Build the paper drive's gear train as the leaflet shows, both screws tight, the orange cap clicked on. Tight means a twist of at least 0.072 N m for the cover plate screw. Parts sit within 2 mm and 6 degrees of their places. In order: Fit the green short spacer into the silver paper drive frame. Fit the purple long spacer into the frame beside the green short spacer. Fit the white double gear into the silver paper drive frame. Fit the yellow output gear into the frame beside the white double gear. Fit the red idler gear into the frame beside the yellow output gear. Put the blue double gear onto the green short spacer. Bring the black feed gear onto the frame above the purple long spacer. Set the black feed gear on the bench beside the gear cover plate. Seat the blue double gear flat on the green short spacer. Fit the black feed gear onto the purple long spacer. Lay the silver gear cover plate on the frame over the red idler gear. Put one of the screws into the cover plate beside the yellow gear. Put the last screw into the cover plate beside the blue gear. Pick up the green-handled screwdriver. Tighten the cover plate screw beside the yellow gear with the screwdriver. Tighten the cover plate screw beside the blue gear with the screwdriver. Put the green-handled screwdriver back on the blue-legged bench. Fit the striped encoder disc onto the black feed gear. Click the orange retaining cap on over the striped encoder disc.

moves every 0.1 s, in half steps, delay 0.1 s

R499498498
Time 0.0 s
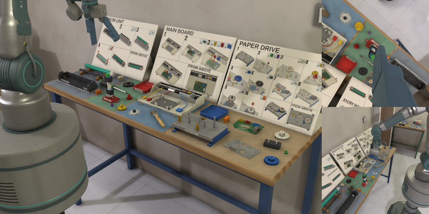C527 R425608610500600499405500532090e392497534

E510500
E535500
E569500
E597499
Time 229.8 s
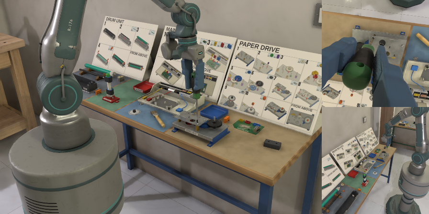C527 R517632543504600491438509578031e443513517

R507502513503606499500
R509502511502606499500
R514502507502606500500
R515502504502606500500
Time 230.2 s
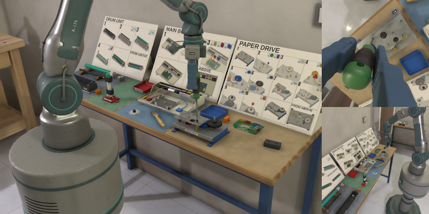C527 R519632546496600491523509597031e449516519

R515502499502606499500
R514502496501606497500
R513502494499606499500
R513502490500606500500
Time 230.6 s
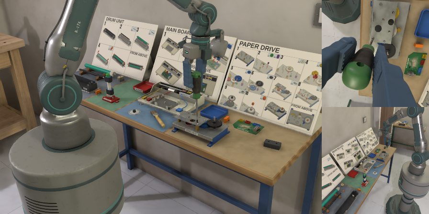C527 R523632547491600498585509552031e453518519

R511502485500606500500
R508502484500606500500
R505502482498606500500
R501502480498606500500
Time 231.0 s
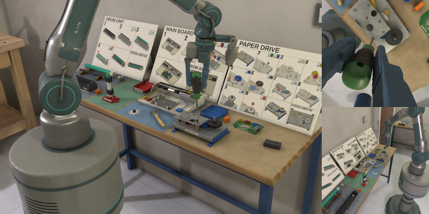C527 R526632544492600505596509475031e455518517

R499502479500602500500
R497502483501584502500
R495502488499560501500
R495502493499532502500
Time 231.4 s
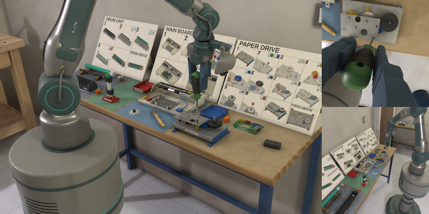C527 R527632541497600509559509420031e452516514

hold
hold
hold
R494496499
R494492499
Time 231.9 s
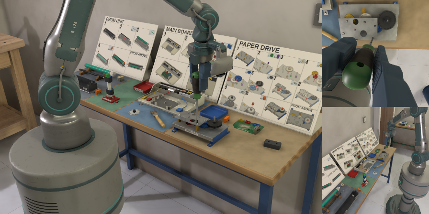C527 R527632540497600509552509415031e452516514

R496488500
R498488499500498500500
R499492502500478500500
R499496506500454500500
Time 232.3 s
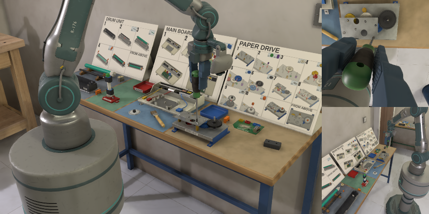C527 R526631540497600509552509415031e451516514

R498498513500426500500
R495498514498404499500
R491496515499396498500
R488496516500396500500
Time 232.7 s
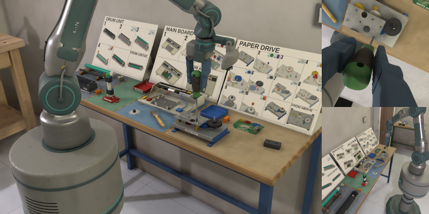C527 R526631543493600505588509453031e453517516

R487496512500394500500
R485496511500394500500
R481498508500394500500
R480498504500394500500
